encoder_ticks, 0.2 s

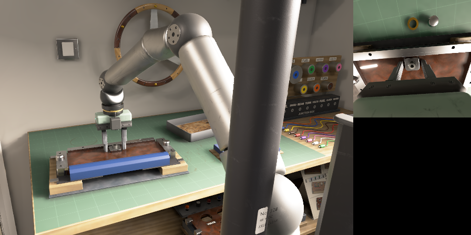R joints -4 39 13 84 -10 58 24, 618 126 912, 0 0 -100, -8 -100 0, 50. Torso joints 468. Base. Camera -287 352 1333, 84 -43 -32, -44 -90 2
2003,2490,2193,2998,1938,2713,2317,50,468,0,0,2048

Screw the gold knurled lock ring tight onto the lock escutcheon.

2003,2484,2194,2994,1940,2723,2315,50,468,0,0,2048
